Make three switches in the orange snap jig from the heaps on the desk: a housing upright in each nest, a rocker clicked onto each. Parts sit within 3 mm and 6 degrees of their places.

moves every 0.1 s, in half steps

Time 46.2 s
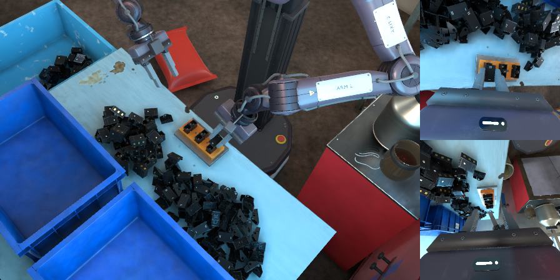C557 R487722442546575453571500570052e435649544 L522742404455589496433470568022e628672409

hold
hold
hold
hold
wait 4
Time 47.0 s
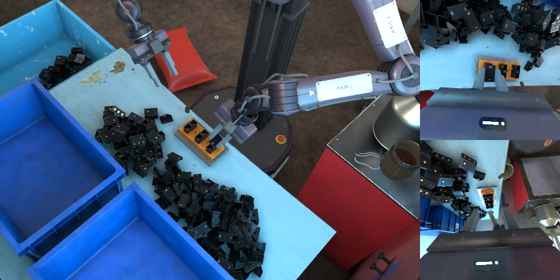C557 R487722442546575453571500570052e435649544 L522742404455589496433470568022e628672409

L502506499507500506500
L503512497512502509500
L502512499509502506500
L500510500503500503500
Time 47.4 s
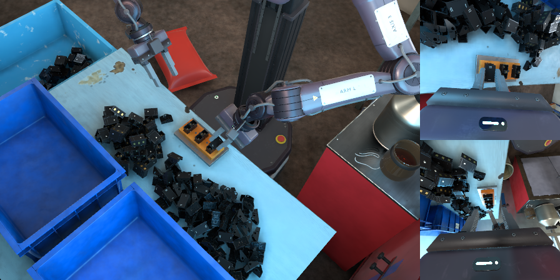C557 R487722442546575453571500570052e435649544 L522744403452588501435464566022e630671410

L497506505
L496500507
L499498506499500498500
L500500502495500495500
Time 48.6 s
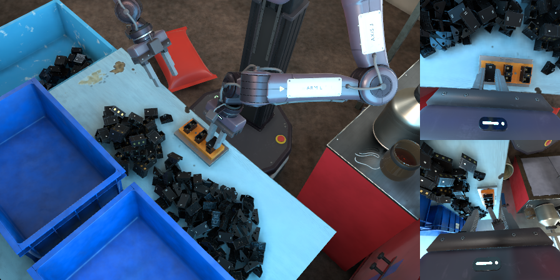C557 R487722442546575453571500570052e435649544 L520746405475594477430499571022e614680409

R504498501 L502506499
L504506499
hold
hold
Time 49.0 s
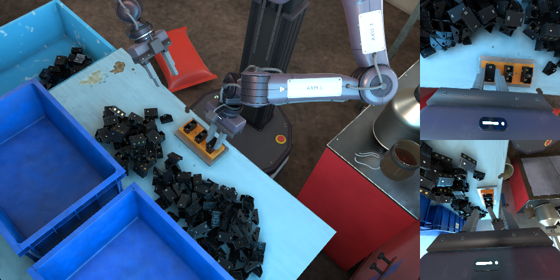C557 R487722443546575453571500570052e435649544 L520747404475594476430500572022e614680409

L504510501
L504516501
L504522501
L504526501
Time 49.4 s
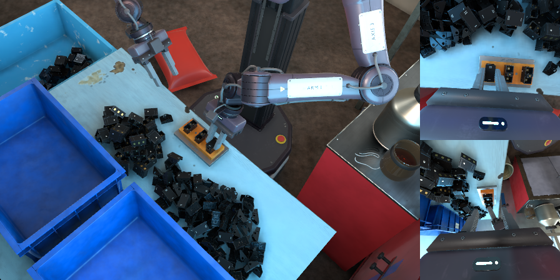C557 R487722443546575453571500570052e435649544 L520747404475594476430500571022e614679409

L504526499
L504524499503500497500
L504516499
L504506499
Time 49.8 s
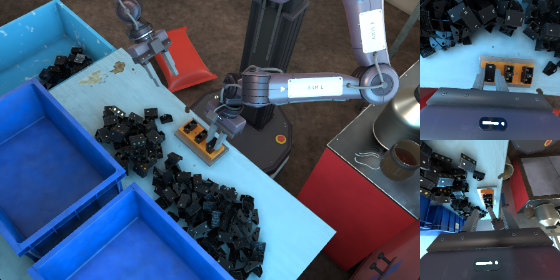C557 R487722443546575453571500570052e435649544 L520747404475594476430500571022e614679409

L504498501
L504492501
L504490501
L502490500
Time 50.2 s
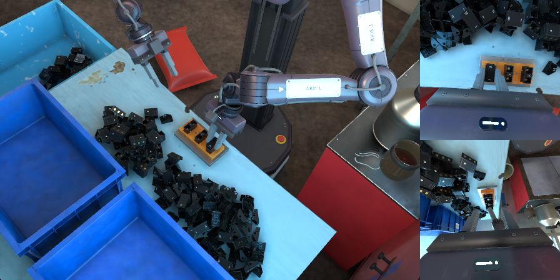C557 R487722442546575453571500570052e435649544 L521746404476594477430500572022e613680409

L502494500
hold
hold
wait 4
L502504500
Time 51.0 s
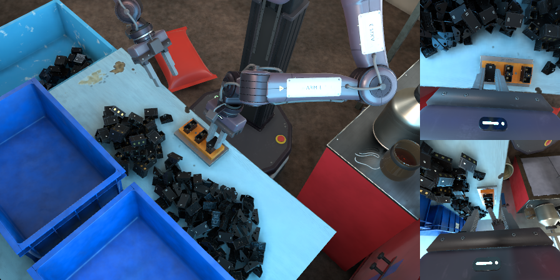C557 R487722442546575453571500570052e435649544 L521746404476594477430500571022e613680409

L504510501
L504510501
L502506500
hold
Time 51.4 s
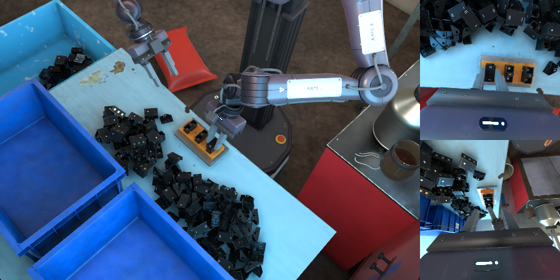C557 R487722443546575453571500570052e435649544 L521747404476594477430500571022e614679409

hold
L502504500500500500511
hold
hold
hold
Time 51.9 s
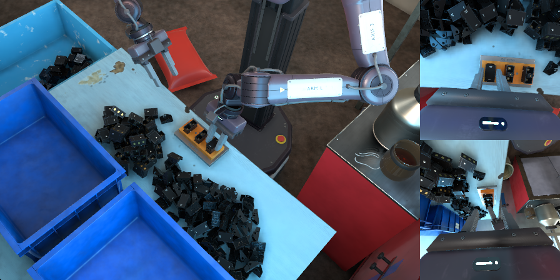C557 R487722442546575453571500570052e435649544 L521748404476594477430500571033e614679409

hold
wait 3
L502498500
hold
hold
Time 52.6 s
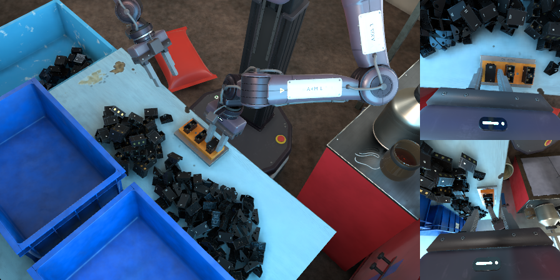C557 R487722442546575453571500570052e435649544 L521748404476594477430500571033e614679409

L503474503498502500500
L501450502499506498500
L490452498493524496500
L481466493485542492500
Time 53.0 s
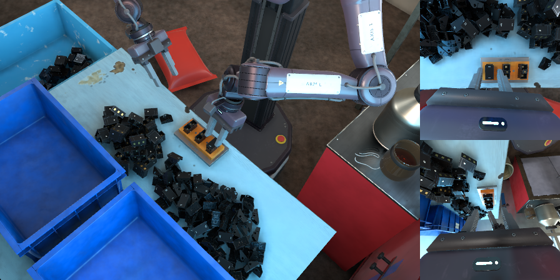C557 R487722442546575453571500570052e435649544 L520739404475594476440504580033e612679407

L474478489484550492500
L472488489484552492500
L472492489482552491500
L472490489482554491500e484494490
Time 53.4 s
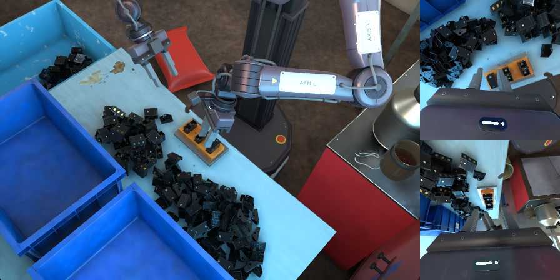C557 R487722442546575453571500570052e435649544 L513737401472592474477520595033e607676403

L474490489484554492500
L474490489483552494500
L474492487484552492500
L472492487484554492500
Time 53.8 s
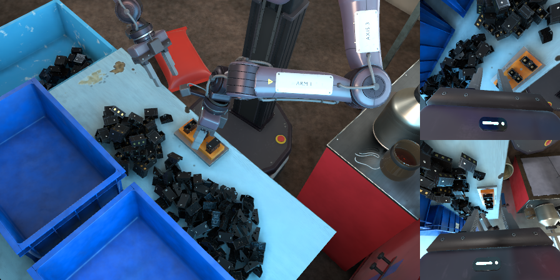C557 R487722442546575453571500570052e435649544 L507735398467591475518532593033e605673401

L472490489484554492500
L474490489481552493500
L474492489483552494500
L476496488485548492500
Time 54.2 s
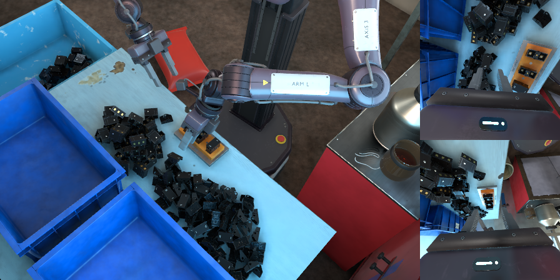C557 R487722442546575453571500570052e435649544 L501734396463590477551540576033e602669398

L480504491489534495500
L485512492492518498500
L493508496496508499500
L498500500
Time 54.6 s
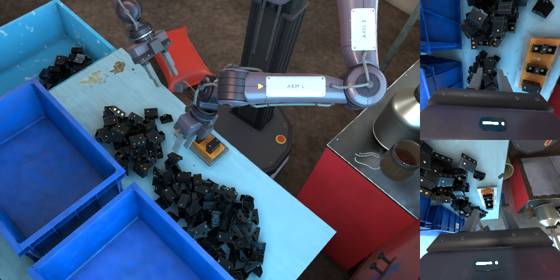C557 R487722442546575453571500570052e435649544 L497736394462590478564543563033e599668397

hold
hold
L496514499504500499500
L489528493506500500500
L489530493504500499500
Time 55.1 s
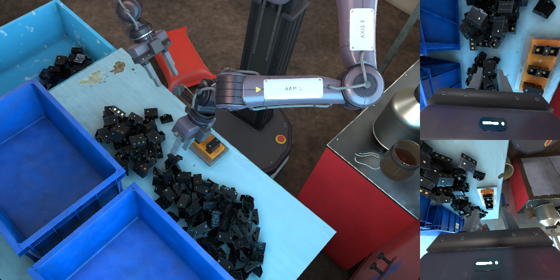C557 R487722443546575453571500570052e435649544 L496738393462590480565541564033e598669397

L491526496
L493522496
L495518497
L496510499
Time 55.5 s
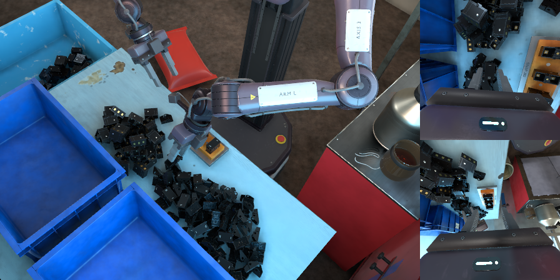C557 R487722442546575453571500570052e435649544 L494744392463591481565540565033e595670398

hold
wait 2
L504498501500500500467
hold
hold
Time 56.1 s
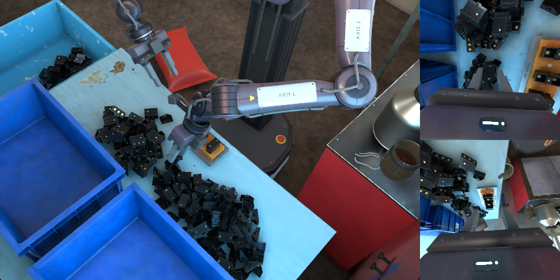C557 R487722442546575453571500570052e435649544 L494745392463591481565540565033e595670398

hold
hold
hold
hold
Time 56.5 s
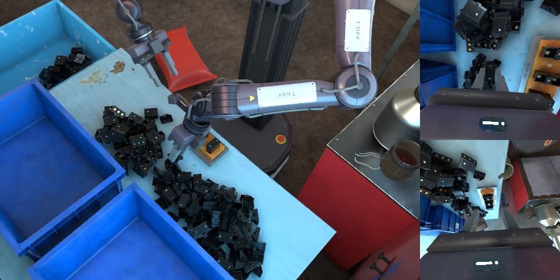C557 R487722442546575453571500570052e435649544 L494745392463591481565540565022e595670398

hold
hold
hold
L503476503
L505454503501496502500
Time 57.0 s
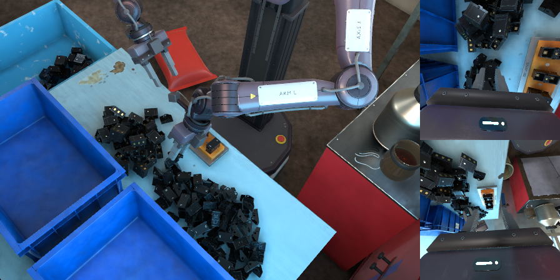C557 R487722442546575453571500570052e435649544 L494741392462591481564540565022e596670398

L510454509509484504500
L517466515515474506500
L522482520521462507500
L523496522524454510500
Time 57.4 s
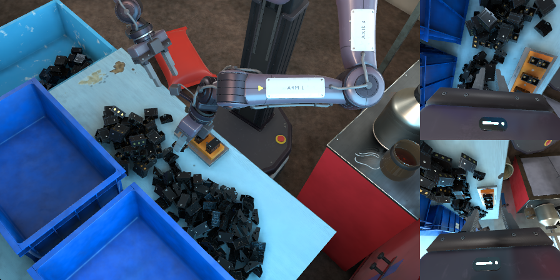C557 R487722442546575453571500570052e435649544 L497735395462591484545533583022e599670398

L523504524526452511500
L523502522526452511500
L523502524526452513500e530520520
L525504525524452512500e532520520
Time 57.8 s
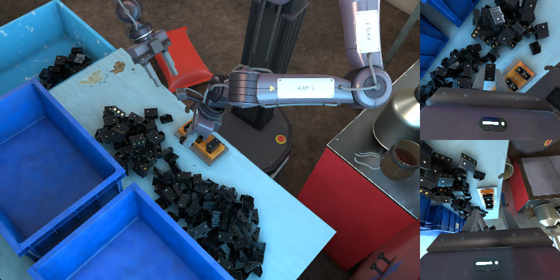C557 R487722442546575453571500570052e435649544 L502736401459590487508517598022e605674401

Re498494493 L525504525526452511500e530516520
L523502524526454511500
L523502524526454511500
L523502524526452513500
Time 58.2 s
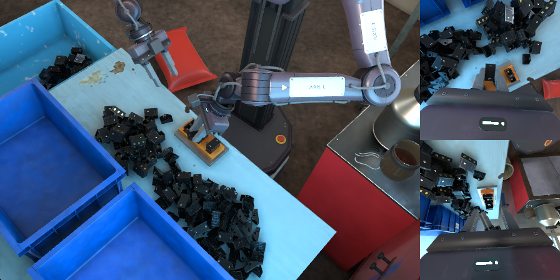C557 R487722442546575453571500570052e434648544 L507737406456589490471496596022e613676405

L523502522526452511500
L523504524524452510500
L521506522524454510500
L520508519522458510500
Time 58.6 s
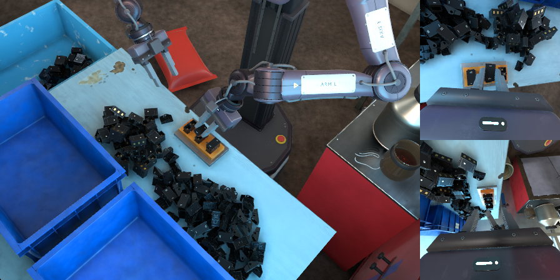C557 R487722442546575453571500570052e434648544 L512738411452587490440476576022e621678410

L515516516515472508500
L508522508507484504500
L505516505
hold
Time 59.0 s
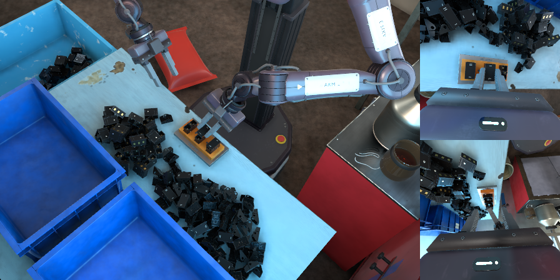C557 R487722442546575453571500570052e434648544 L513742412451587490433470568022e625678413

hold
L502498500
L502500500502500500500
L502504500511502505500
L504510501517502506500
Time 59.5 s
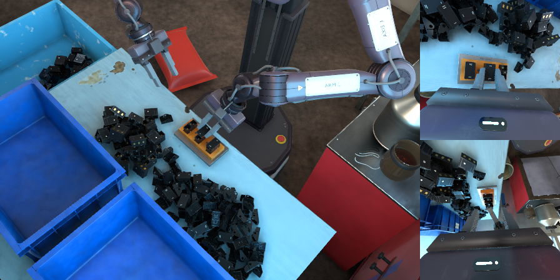C557 R487722442546575453571500570052e434648544 L514742412450586493434467567022e626678413

L504512501513502505500
L501512502
L497506505
L496500507
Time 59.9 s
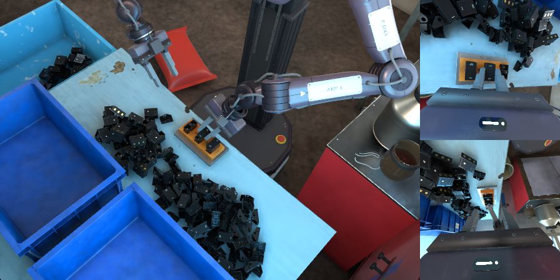C557 R487722442546575453571500570052e434648544 L513745413448585499435461566022e626678413

L499498506499500498500
L499500504495500495500
L500502502488500489500
L500502502482500483500
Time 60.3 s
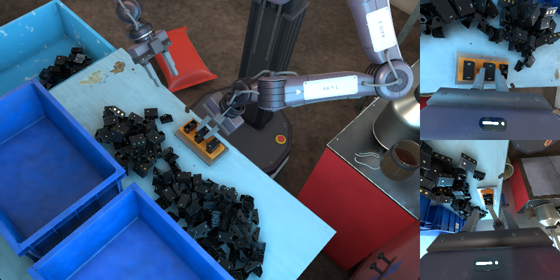C557 R487722442546575453571500570052e434648544 L513745413452587495434467567022e623679413

L499502504477500478500
L499502504475500475500
L500504502477500478500
L500504500480500481500
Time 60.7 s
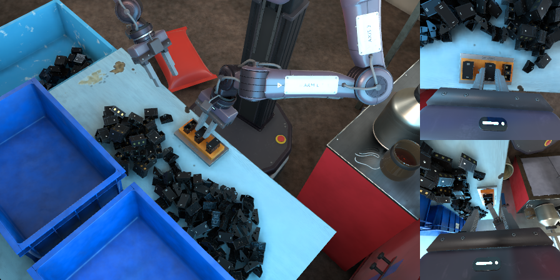C557 R487722442546575453571500570052e434648544 L512746414465592481430489571022e613684413

L502506500489500487500
L504508499
L504506501
L504506501
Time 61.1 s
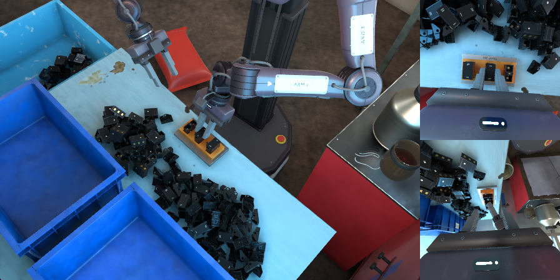C557 R487722443546575453571500570052e434648544 L512747413472593474430499571022e609686414

R502500500 L504506501500500500500
hold
hold
hold
L504510501
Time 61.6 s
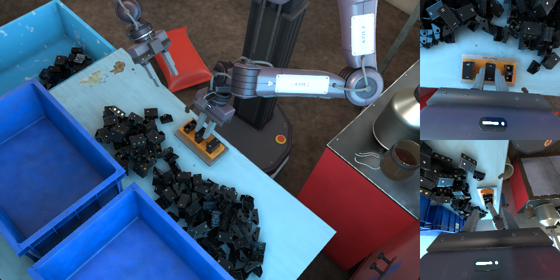C557 R487722443546575453571500570052e434648544 L512747413472592474430499571022e609686414

L504516501
L504522501500500498500
L504526501
hold
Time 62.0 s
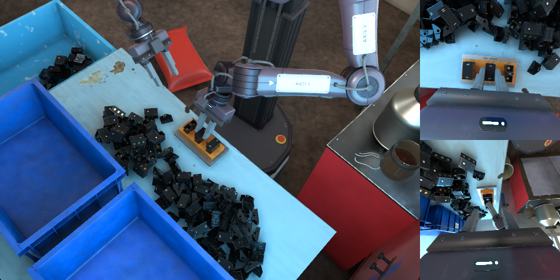C557 R487722443546575453571500570052e434648544 L512747413471592473430499571022e609685413

L504524501
L504516501
L504506501
L504498501
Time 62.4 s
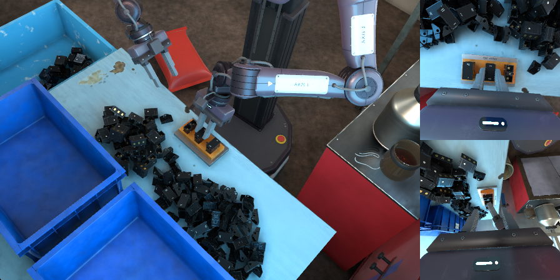C557 R487722442546575453571500570052e434648544 L512747413472592474430499571022e609686414

L504492501
L504490501
L503490503
hold
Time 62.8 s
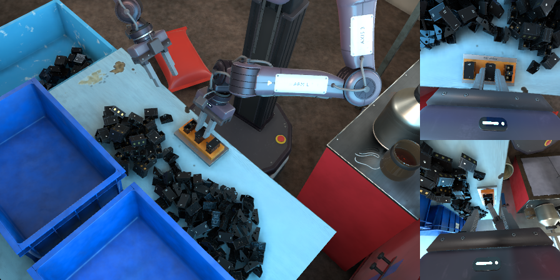C557 R487722442546575453571500570052e434648544 L513746413473593474430499571022e608686414

hold
hold
L502504500
L502508500
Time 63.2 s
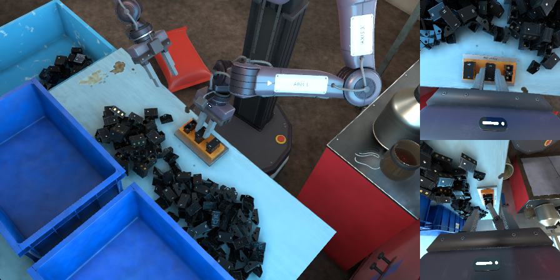C557 R487722442546575453571500570052e434648544 L513746413473593474430499571022e608686414

L502508500
L501506502
L501504502
hold
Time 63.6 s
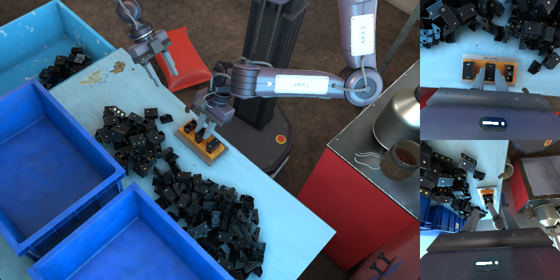C557 R487722442546575453571500570052e434648544 L513747413472592474430499571022e609686414

hold
L502502500500500500511
hold
hold
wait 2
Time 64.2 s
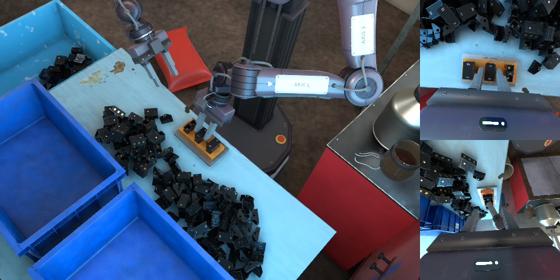C557 R487722442546575453571500570052e434648544 L513748413472592474430499571033e609686414

hold
hold
hold
L504474501
L508454494501500502500
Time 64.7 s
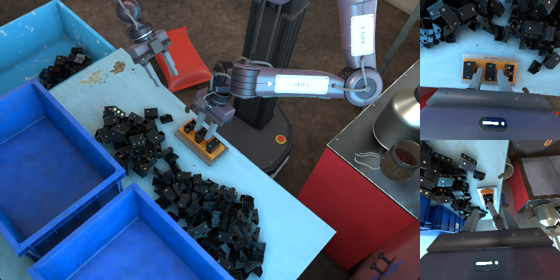C557 R487722442546575453571500570052e434648544 L513746413472592474430499571033e608686414

L510460461505504505500e516492494
L513476425506506508500
L513490406507506512500
L511498398507508514500
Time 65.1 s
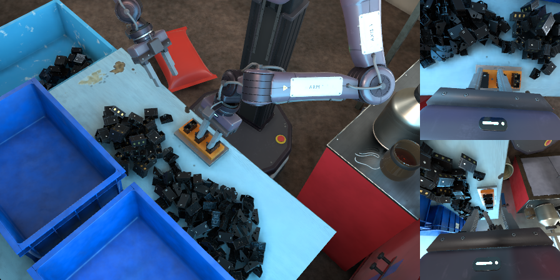C557 R487722443546575453571500570052e434648544 L515740399466592479433492573033e615681411

L510502395507508514500
L510502397507508514500
L511502400507508514500
L511502400507506514500
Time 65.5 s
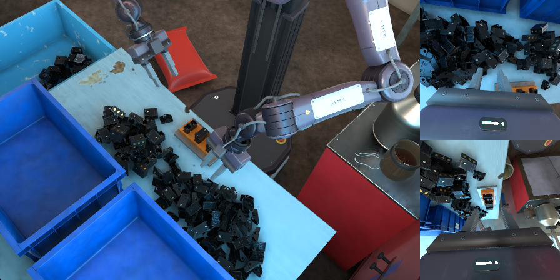C557 R487722442546575453571500570052e434648544 L517741376456589487439481577033e620675407

L511502400507506514500
L509502399507508512500
L508502403507508512500
L506504413507506512500
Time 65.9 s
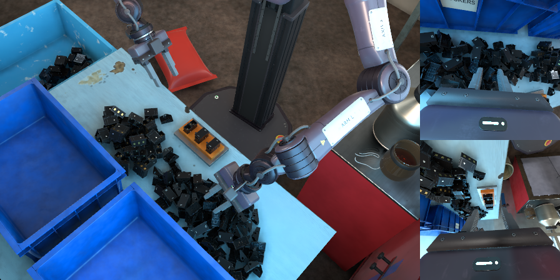C557 R487722442546575453571500570052e434648544 L518741356447585493445472578033e614672402

L501512440504504507500
L496514468501502504500
L497508489
hold
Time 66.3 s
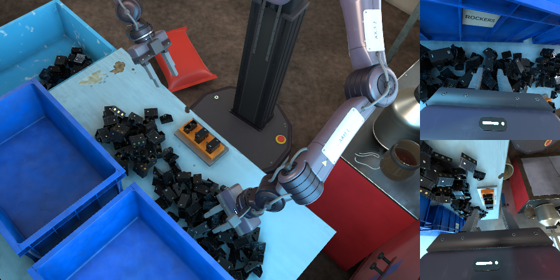C557 R487722442546575453571500570052e434648544 L518744344443582498449466579033e607671399

hold
L501500502
L500502502
L490514499
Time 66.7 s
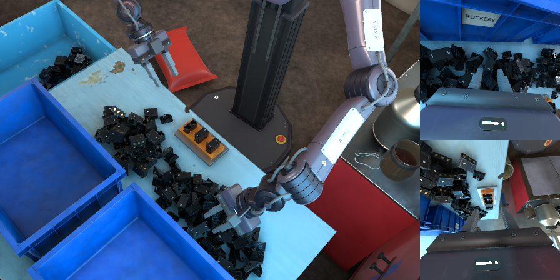C557 R487722442546575453571500570052e434648544 L518744344443582498449466579033e607671400

L482528498498502501500
L480530499
L482524499498500501500
L484520500
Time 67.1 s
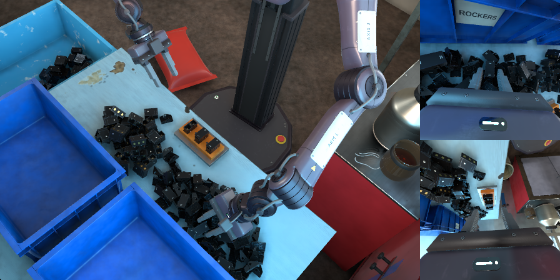C557 R487722442546575453571500570052e434648544 L514751343442581497450467580033e601672400

L487518503
L493510502
hold
hold
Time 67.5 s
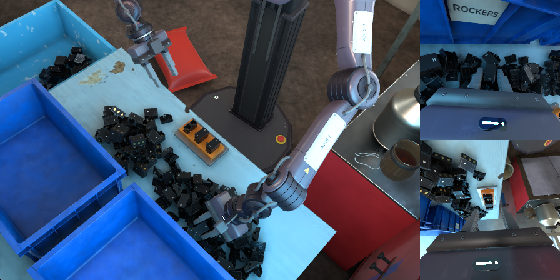C557 R487722442546575453571500570052e434648544 L512754343442581497450467580033e598673400

hold
hold
hold
hold
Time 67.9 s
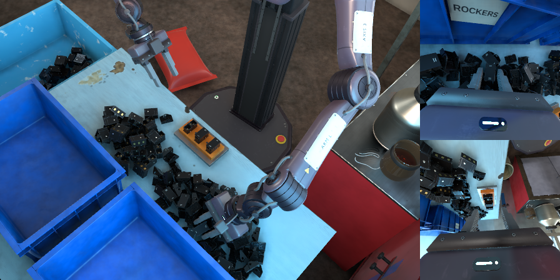C557 R487722442546575453571500570052e434648544 L512754343442581497450467580033e598673400

L499496504
hold
hold
hold
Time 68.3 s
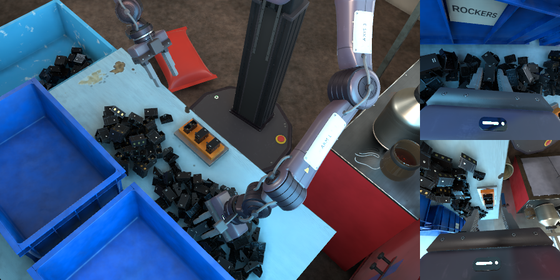C557 R487722442546575453571500570052e434648544 L512754343442581497450467580033e598673400

L501498502500500500467
hold
hold
hold
hold
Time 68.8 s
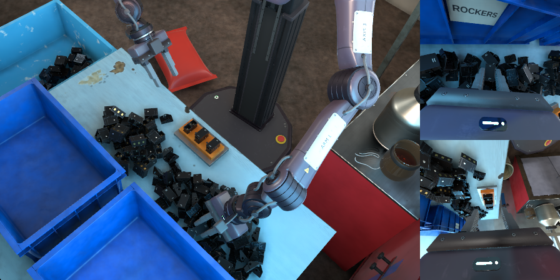C557 R487722442546575453571500570052e434648544 L512754343442581497450467580023e598673400

hold
hold
hold
L503476503
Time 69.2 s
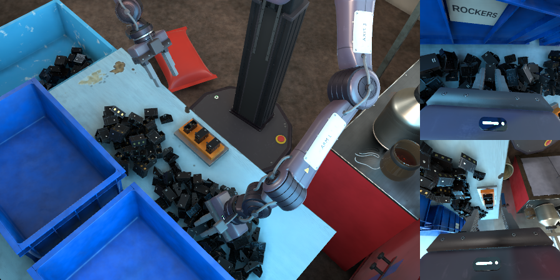C557 R487722442546575453571500570052e434648544 L512754343442581497450467580022e598673400

L507454506
L508444518498498500500
L503444536498496501500e545506511
L497448559497494503500e550514521
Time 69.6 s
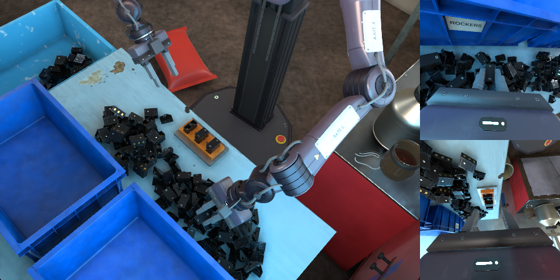C557 R487722442546575453571500570052e434648544 L512741348441581494448468579022e607673401

L492454580497494503500
L491462591497492503500
L491468595497490503500
L490474597497490505500
